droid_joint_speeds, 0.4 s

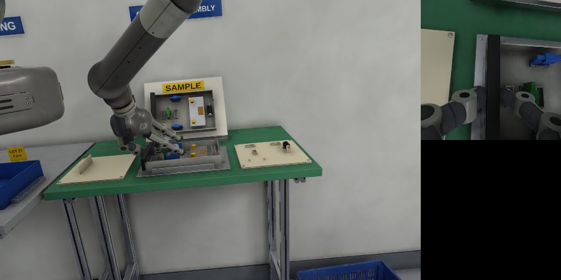R joints 29 75 54 140 48 -60 9, 434 246 42, 40 34 -85, 77 -63 11, 9, tips 0 -15 174, 30 102 174, 0 17 177, -30 109 170. Torso joints 853. Base. Camera 48 -560 338, 59 75 -31, 76 -64 -8

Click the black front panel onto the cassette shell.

[0.02, -0.09, 0.06, 0.05, 0.07, 0.03, 0.00, 1.00, 0.000, -0.065, 0.037, 0.000, -0.012, 0.010, 0.000, 0.103, 0.070, 0.000, -0.003, 0.000, 0.002, 0.000, 0.000, 0.000]
